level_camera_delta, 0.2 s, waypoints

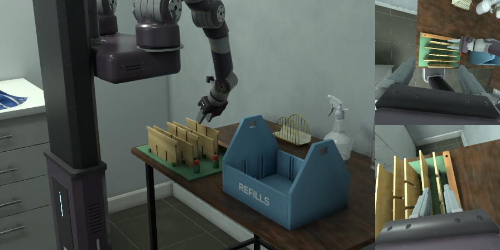R 45 565 1850, -35 76 55, 85 1 53, 31. L -129 254 1966, 38 92 -10, 44 -28 -85, 94. Base. Camera 701, -1 30 95, 100 3 0

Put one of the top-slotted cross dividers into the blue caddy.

R493530510500500500500 L500500500500500500500 B500500500
